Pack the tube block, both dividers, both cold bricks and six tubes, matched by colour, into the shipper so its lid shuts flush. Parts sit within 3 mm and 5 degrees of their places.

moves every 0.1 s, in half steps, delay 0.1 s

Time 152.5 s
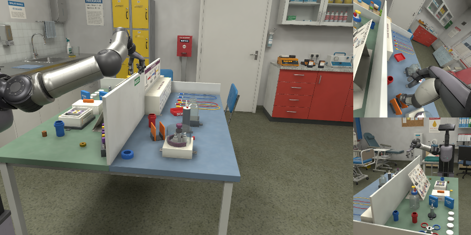C520 R455551564488599512579502562032t513517605i520562606m505562605r492534556e443527471

R563532472502514499500
R557538474502514499500
R553544475502514499500
R549550476502514499500
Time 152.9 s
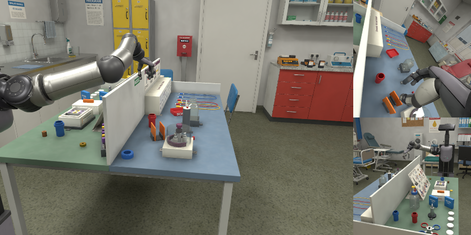C520 R466557559489598514584501555032t513517605i520562606m505562605r492534556e446532466

R543554478502514499500
R538560480502512499500
R532564482502512499500
R529568485502512499500
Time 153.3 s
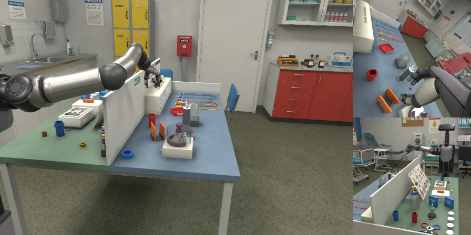C520 R475568555490598517588501547032t513517605i520562606m505562605r492534556e448538462

R523572487500512500500
R517578488500512500500
R512584490502512499500
R506588492502512499500
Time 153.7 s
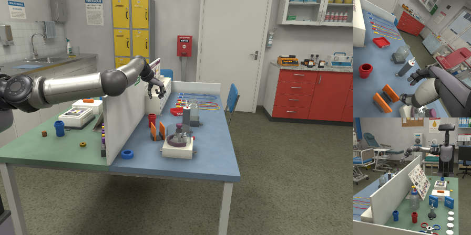C520 R479582553492598518591500541032t513517605i520562606m505562605r492534556e449543460

R502596493502512499500
R498600494502512499500
R492598496502510499500
R491592497502508499500e500512515
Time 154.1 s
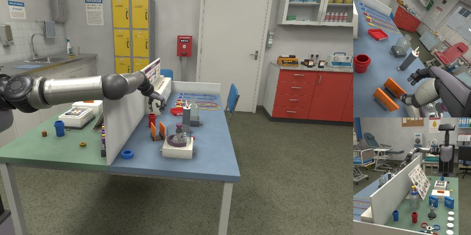C520 R479599552493598519594500534032t513517605i520562606m505562605r492534556e450545460

R489574499e500512513
R491556499
R494532500
hold
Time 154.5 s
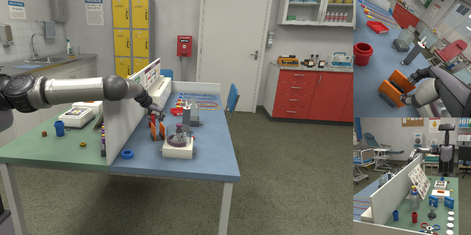C520 R478611552494598520595500532032t513517605i520562606m505562605r492534556e449547463

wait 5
R498498501
hold
hold
R494508500t500506500i500493500m500495500
R491518499
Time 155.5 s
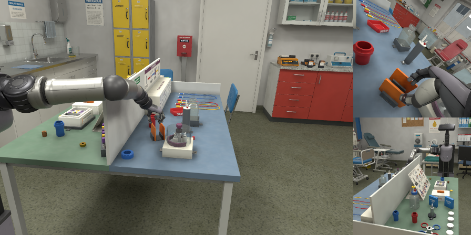C520 R478611552494598520595500532031t513518605i520561606m505561605r492534556e449547463

R489526499t500506500i500493500m500495500
R492528500498500501500t500505500i500493499m500495500
R494526500t500504500i500493500m500495500
R496524499t500504500i500494500m500495500
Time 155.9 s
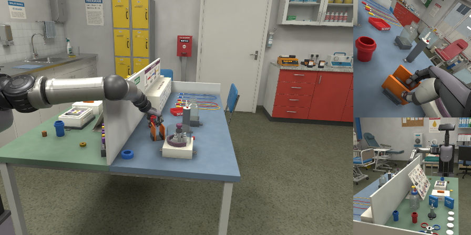C520 R476616552493598519595500532016t513525605i520552605m505555605r492534556e449547465

R497516499t500505500i500495500m500495500
Rt500505500i500493500m500495500
Rt500505500i500494500m500495500
Rt499505500i500494499m500495500
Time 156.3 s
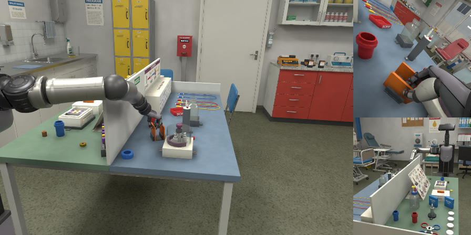C520 R476619552493598519595500532005t513530605i520546606m505549605r492534556e449547466

Rt499501500i500497499m500495500
Rm500495500
Rt500506498i499495498m500499499r500500499
Rt501513496i498493498m500498498r500500498
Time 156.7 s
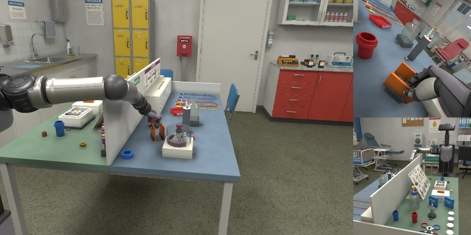C520 R476618552493598519595500532002t513529605i521544606m505544606r492534556e449547466

Rt502518494i497491497m500496497r500500497
Rt502517494m500495497
Ri497489496m500494497r500500498
Rr500500498
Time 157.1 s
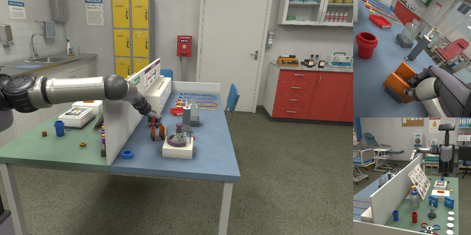C520 R476618552493598519595500532000t513532605i521544606m506545605r492534553e449547466

Rr500500498
Rr500498498
Rt501514495i497494498
Rr500498498
hold
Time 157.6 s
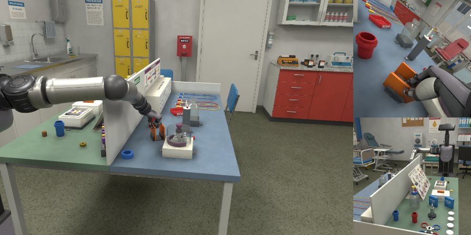C520 R476619552493598519595500532000t513531605i521543606m506544605r492532551e449547466

hold
hold
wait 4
R498478501
R498456501
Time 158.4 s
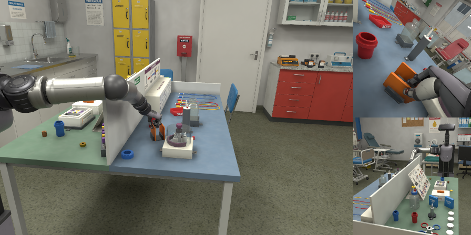C520 R476618552493598519595500532000t513531605i521544606m506545605r492532549e449547466

R500428500
R504408499
R506388498
R506378500
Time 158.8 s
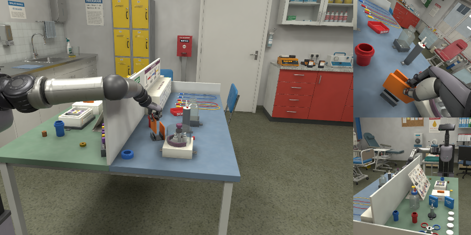C520 R477604552493598519595500532000t513531605i521544606m506545605r492532549e450546462

R504374501
R501378504
R494382508
R490388509
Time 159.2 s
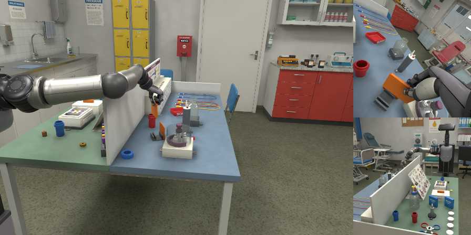C520 R478585552493598519595500532000t513531605i521544606m506545605r492532549e450544460

R485392511
R481398512
R475404514
R469410516
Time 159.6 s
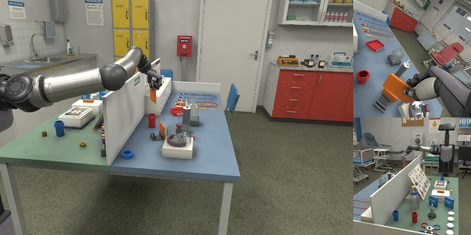C520 R475564555493598519595500532000t513531605i521544606m506545605r492532549e448536464

R464418519e485466526
R460422521
R457432522
R453436523
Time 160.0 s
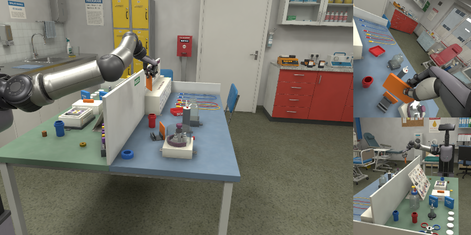C520 R469551558493598519595500532000t513531605i521544606m506545605r492532549e445529469

R446444527
R442448529
R436456530
R432462531
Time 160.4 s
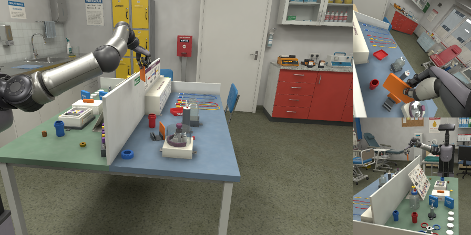C520 R461543563493598519595500532000t513531605i521544606m506545605r492532549e441524473

R427468533
R421474537
R418480538e466480540
R412486540502498499500
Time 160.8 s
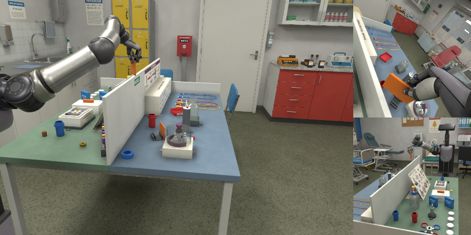C520 R447537570493598519595500532000t513531605i521544606m506545605r492532549e434517481

R406494542502490499500
R405500544500484500500
R403504545501478502500
R403510545501474502500
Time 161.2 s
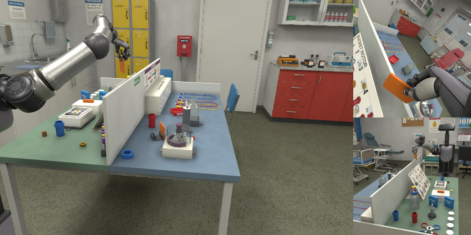C520 R433537576493598519593500538000t513531605i521544606m506545605r492532549e430515486

R403518545500470500500e473502535
R403524545500466500500e475508535
R405532544500464500500e477512534
R407536544500462500500e478512532
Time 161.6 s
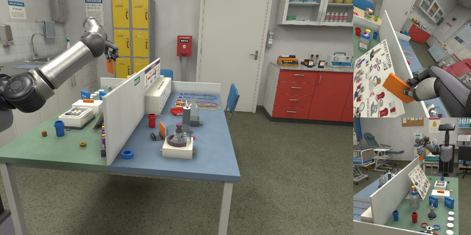C520 R416541585489598517584500554000t513531605i521544606m506545605r492532549e424514493

R408542541502460499500e481516533
R410548541502458499500
R414556539501458502500
R416562539501458502500
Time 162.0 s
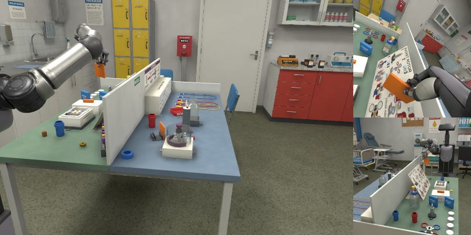C520 R400549592485598514569500573000t513531605i521544606m506545605r492532549e421517498

R420568539501458502500
R420572538500458500500
R421578537502458499500
R423586536502456499500e476548539
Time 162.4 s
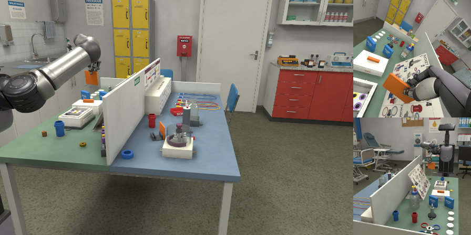C520 R385562600482598509545500589000t513531605i521544606m506545605r492532549e415523506

R427592535502458499500e475556539
R431596534500460500500e469560541
R430598532500464500500e462562539
R434602531501468502500
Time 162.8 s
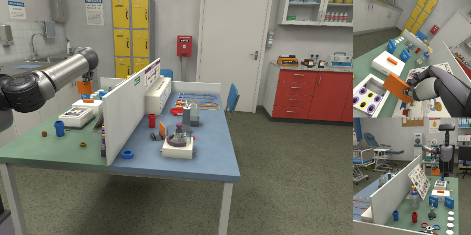C520 R374577605480598505525500597000t513531605i521544606m506545605r492532549e412530512

R441596527501476502500
R450586522502482499500
R461568516
R472550511
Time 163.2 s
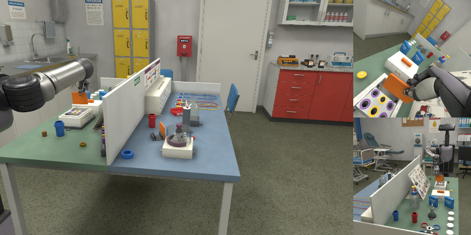C520 R364595611480598502510500600000t513531605i521544606m506545605r492532549e402542518

R483528505
hold
R497502499
hold
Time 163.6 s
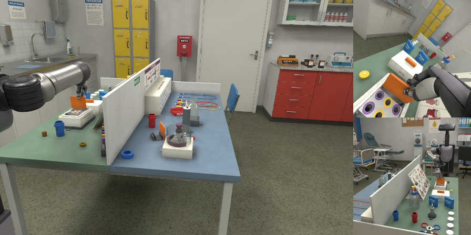C520 R362599612480598502509500600000t513531605i521544606m506545605r492532549e400544519

hold
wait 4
R499502496499508503500
R500508494496514508500
R500510494
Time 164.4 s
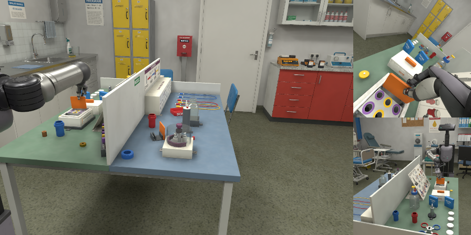C520 R362599611479598502511500599000t513531605i521544606m506545605r492532549e400545519

R499508496499508503500
hold
hold
R497498499500500500500
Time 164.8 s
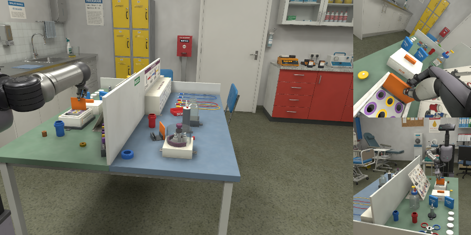C520 R362601611477597502516502599000t513531605i521544606m506545605r492532549e400545519

hold
hold
hold
R499500496
hold
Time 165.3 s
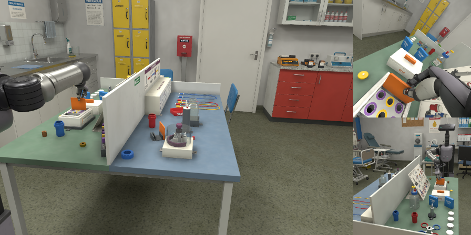C520 R362601611477597502516502599000t513531605i521544606m506545605r492532549e400545520

R499502498
R499502498
R497504499
R497504497
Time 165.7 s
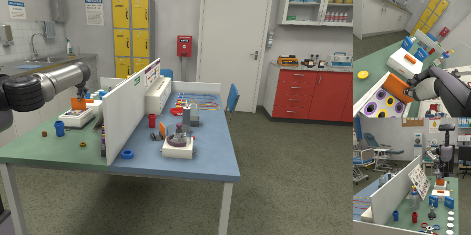C520 R362602611477597502516502599000t513531605i521544606m506545605r492532549e400545520

R497506499
R499506498
R499508498
R499508498
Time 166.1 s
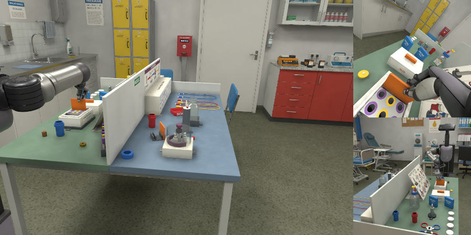C520 R362603611477597502516502599000t513531605i521544606m506545605r492532549e400546520

R497510499
R497510499
R497510497
R499510496e506514498
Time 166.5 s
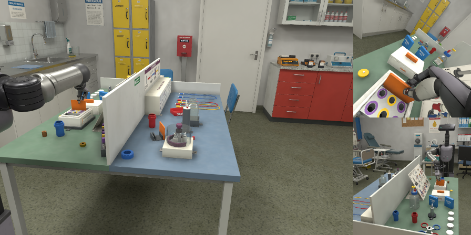C520 R362606611477597502516502599000t513531605i521544606m506545605r492532549e399547520

R499510496e506516498
R499512498e500512500
R497510499
R497510499
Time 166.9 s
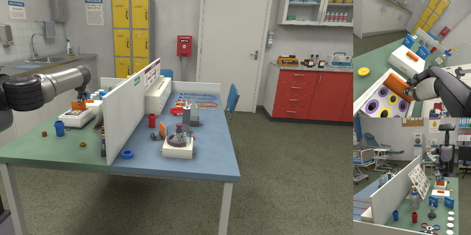C520 R362608611477597502516502599000t513531605i521544606m506545605r492532549e399549520

R497510499
R499512498
R499512498
R499510498
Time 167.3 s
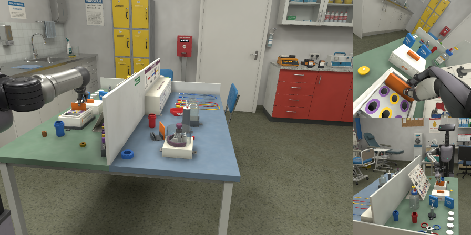C520 R362610611477597502516502599000t513531605i521544606m506545605r492532549e399550520

R497510499
R497510497
R497512497
R499512498
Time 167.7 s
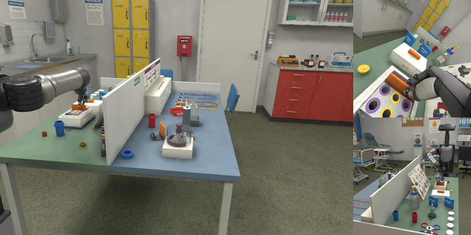C520 R362612611477597502516502599000t513531605i521544606m506545605r492532549e399551520

R499512498
R497510499
R497510499
R497510499
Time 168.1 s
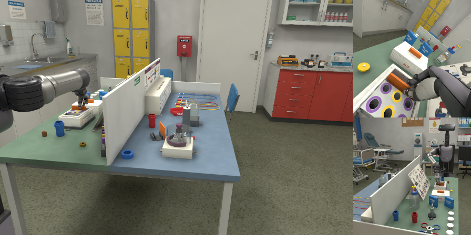C520 R362614611477597502516502599000t513531605i521544606m506545605r492532549e398552520

hold
hold
R497500497t501508497i499495498m499496498
R497498499t500503499i500498499m500498499
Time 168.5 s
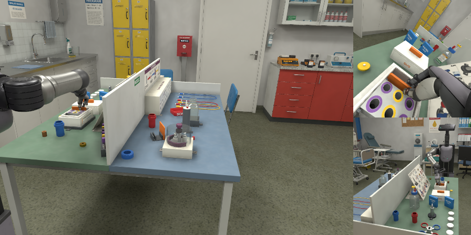C520 R362615611477597502516502599000t513532605i521544606m506545605r492532549e398553520

Rt500499500i500501500m500501500
Rt500498500i500503501m500502500
R499498496t500497500i500505501m500504500
R499494496t500496500i500507501m500505500
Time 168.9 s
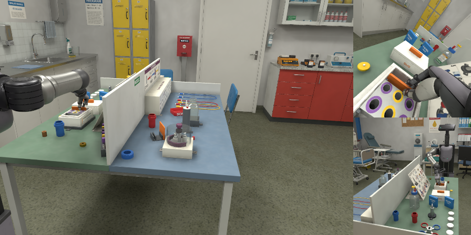C520 R362615611477597502516502599004t512529605i521544606m506546605r492532549e398553520

R499478498t500491499i499510498m500508500r500501503
R499460498t500494500i499507499r500501504
R501446497t500498499i500510499
R505440494t500501500i500505500r500501504
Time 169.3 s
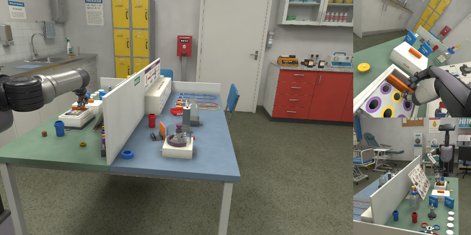C520 R362612611477597502516502599018t512522605i520551605m506554605r492532552e399549520

R515436489500504500500i500502500e529466487
R526428483500508500500r500501502e537458484
R538420476499514498500e545450478
R551412469499518496500e548444473
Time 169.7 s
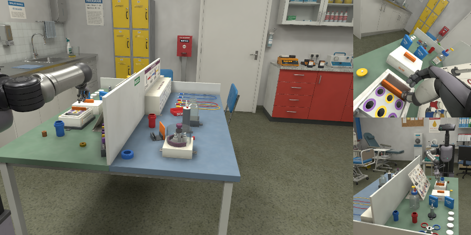C520 R365600609477597503519502598019t512524605i520555606m506555605r492533555e405542518

R562406462498522494500e552440465
R571400459498526494500e552438459
R576398455498530492500e547438456
R578398455498532492500e542442453
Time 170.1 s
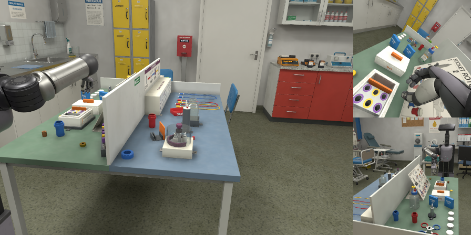C520 R377584603480598505533502594019t512524605i520555606m506555605r492534555e414532511

R578398453498532492500e536448455
R578398455498532492500
R580398454496530493500
R578400455496528495500
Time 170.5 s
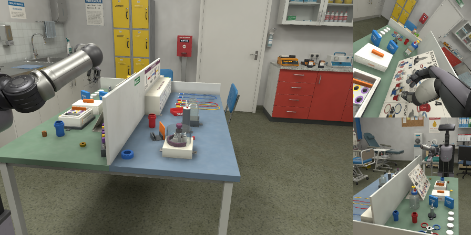C520 R391567596486599507550501586019t512524605i520555606m506555605r492534555e420523503

R574404456496524495500
R569410460497520497500
R558424465497514497500e514482472
R546440473
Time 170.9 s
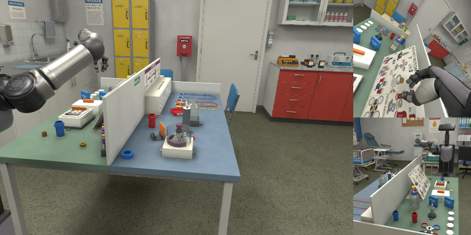C520 R405550589489599507562501578019t512524605i520555606m506555605r492534555e423517496

R526464483499504498500
R512480492
hold
R497498499
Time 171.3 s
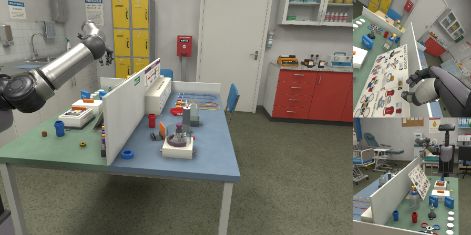C520 R410544586490599507564501577019t512524605i520555606m506555605r492534555e424516494

hold
hold
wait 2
B500499500
B500491500
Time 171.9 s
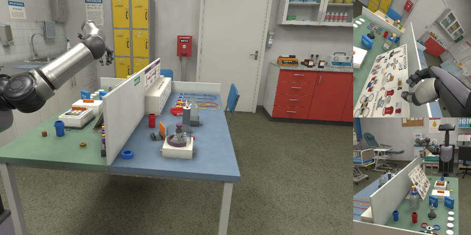C520 R410544586490599507564501577019t512524605i520555606m506555605r492534555e424516494

B500476500
B500461500
B501451500
B501448500
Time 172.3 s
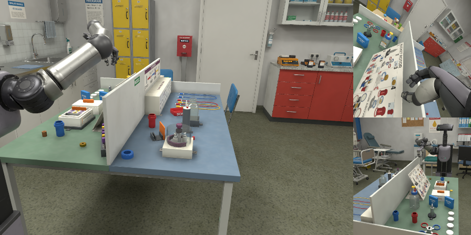C520 R420544585491599507564501577019t512524605i520555606m506555605r492534555e433516494

B500453500
B500465500
B500482500
hold
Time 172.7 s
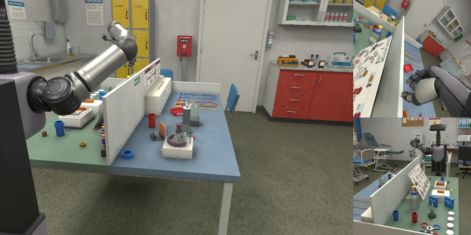C520 R441545583490599507564501577019t512524605i520555606m506555605r492534555e454516492

hold
hold
hold
hold
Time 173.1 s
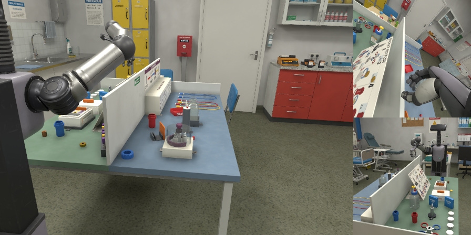C520 R438544583491599507564501577019t512524605i520555606m506555605r492534555e453516492

hold
hold
R497500497t500499500i500501500m499501501
R514510490500502500500t500493500i500507500m499507501
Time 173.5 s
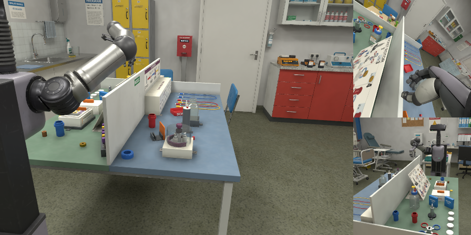C520 R439544583490599507564501577019t512524605i520555606m506555605r492534555e454516492

R534522481500504500500m500507500
R554534471499508498500
R566544463499512496500
R576554455497518497500
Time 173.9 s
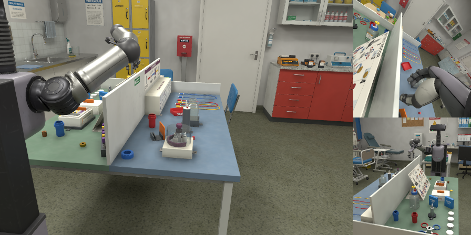C520 R448550579491599507567501574032t512517605i520562606m506562605r492534555e459519487

R583560451497520497500e549534455
R587562450497522497500e547538456
R586560452496524495500e540538460
R577556457496522495500
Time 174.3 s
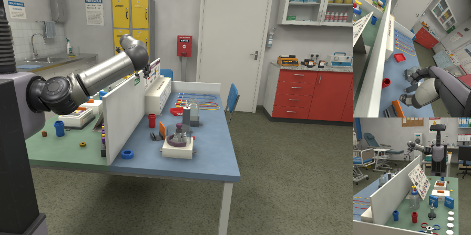C520 R463561571494600506576500565032t512517605i520562606m506562605r492534555e467525479

R564548463497520497500
R553544469497516497500
R544542474497516497500
R539544477497514497500
